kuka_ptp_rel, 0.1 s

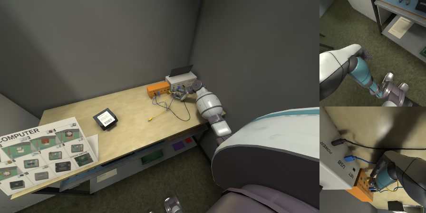R joints 25 30 17 83 67 -76 129, 722 -506 848, 82 56 -10, -15 5 -99, 0, tips 21 42 154, 24 70 156, 9 55 81. L joints -36 14 -1 132 -1 -75 77, 138 238 651, -18 -44 -88, -40 -79 47, 119, tips 21 14 152, 30 -130 154, 6 -130 154. Torso joints 524. Base. Head -31 49. Camera 148 -40 1496, 56 -33 -75, -51 -86 0

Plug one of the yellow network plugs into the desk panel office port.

R: PTP_REL {A1 0.35, A2 -0.04, A3 -0.03, A4 -0.56, A5 0.28, A6 -0.14, A7 -0.12}
